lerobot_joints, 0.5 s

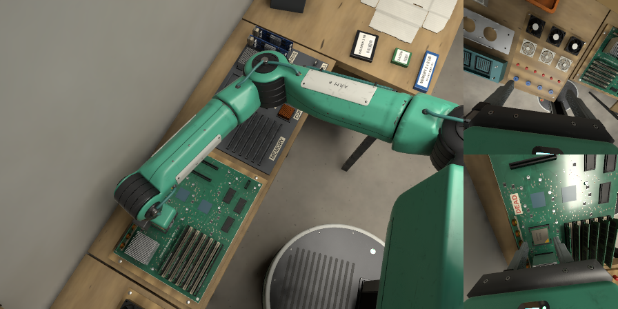R joints 73 18 -81 83 -107 92 -13, 624 -27 55, 0 0 -100, -97 22 0, 53. L joints 92 65 -83 115 95 -98 51, 511 334 224, 0 0 -100, 0 -100 0, 110. Torso joints 635. Base. Camera 399 97 981, 10 -33 -94, -96 -27 0
{"right_j1.pos": 72.5, "right_j2.pos": 17.5, "right_j3.pos": -80.6, "right_j4.pos": 83.2, "right_j5.pos": -107.1, "right_j6.pos": 91.9, "right_j7.pos": -13.1, "right_grip.pos": 49, "left_j1.pos": 91.9, "left_j2.pos": 64.7, "left_j3.pos": -82.6, "left_j4.pos": 115.0, "left_j5.pos": 94.6, "left_j6.pos": -97.9, "left_j7.pos": 50.7, "left_grip.pos": 100, "t1.pos": 634.9, "forward.pos": 0.0, "left.pos": 0.0, "turn_left.pos": 0.0}

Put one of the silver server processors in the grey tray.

{"right_j1.pos": 72.5, "right_j2.pos": 17.8, "right_j3.pos": -80.5, "right_j4.pos": 83.4, "right_j5.pos": -107.1, "right_j6.pos": 91.9, "right_j7.pos": -13.2, "right_grip.pos": 49, "left_j1.pos": 91.9, "left_j2.pos": 64.7, "left_j3.pos": -82.5, "left_j4.pos": 115.0, "left_j5.pos": 94.6, "left_j6.pos": -97.9, "left_j7.pos": 50.7, "left_grip.pos": 100, "t1.pos": 634.9, "forward.pos": 0.0, "left.pos": 0.0, "turn_left.pos": 0.0}
